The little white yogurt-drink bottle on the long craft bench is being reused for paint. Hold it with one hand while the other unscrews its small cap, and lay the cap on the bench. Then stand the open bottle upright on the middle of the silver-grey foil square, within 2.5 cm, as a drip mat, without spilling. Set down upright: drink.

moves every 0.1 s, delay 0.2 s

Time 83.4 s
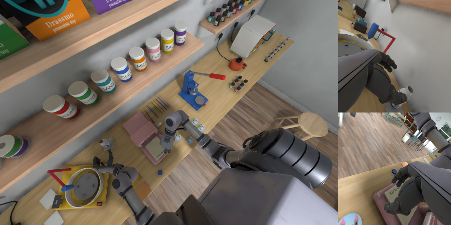C567 R501693274500600500471500404052t515513624i524581625m505580626r489540566l473538559e568653254 L399687257449529581584501554067t515495625i524412625m505412625r486412622l463412609e495652172

hold
hold
hold
hold
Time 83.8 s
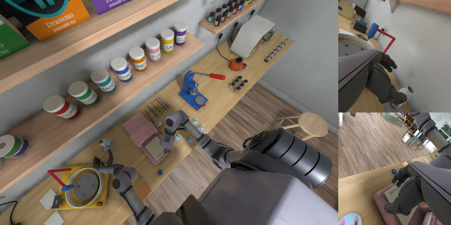C567 R501694274500600500471500404052t515513624i524581625m505580626r489540566l473538559e568653254 L399688257449529581585501553067t515495625i524412625m505412625r486412622l463412609e495652171

hold
hold
hold
hold
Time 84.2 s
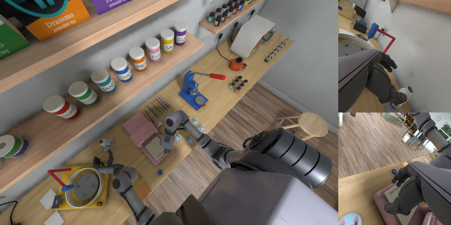C567 R501694274500600500471500404052t515513624i524581625m505580626r489540566l473538559e568653254 L399688257449529581585501553067t515495625i524412625m505412625r486412622l463412609e495652171

done
